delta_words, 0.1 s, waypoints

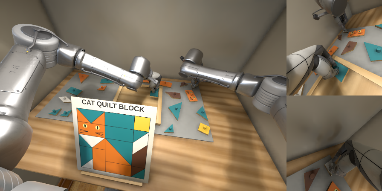R 347 497 606, 0 100 0, 93 0 36, 8, tips 16 34 134, 17 68 135, 7 47 80, -11 43 71. L 67 477 515, 0 100 1, -63 1 -78, 0, tips 17 -39 134, 17 -62 135, 7 -49 68, -11 -47 60. Base. Camera 542, 0 71 70, 100 0 0

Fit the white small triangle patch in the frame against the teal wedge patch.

R down 8 tipaway 0 close 8t501507500i501493500m500500500r500500500 L right 2 down 13 away 1 tipaway 0 close 1t501492498i501507497m500500500r500500500 B501501499
